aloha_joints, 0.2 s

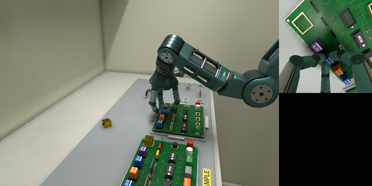R joints 11 22 98 -38 -101 -124, 486 -150 43, 0 0 -100, -15 99 0, 10, tips 0 -9 149, 15 9 149, -12 7 149. Torso joints 671. Base. Camera 561 524 388, 1 -92 -38, -100 -1 0
[0.197, 0.382, 1.715, -0.665, -1.765, -2.167, 0.07, 0.000, -0.009, 0.149, 0.015, 0.009, 0.149, -0.012, 0.007, 0.149, 0.671, 0.000, 0.000, 0.000]

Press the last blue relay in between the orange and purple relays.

[0.197, 0.380, 1.713, -0.664, -1.761, -2.171, 0.00, 0.000, -0.004, 0.146, 0.007, 0.004, 0.145, -0.005, 0.003, 0.145, 0.672, 0.000, 0.000, 0.000]
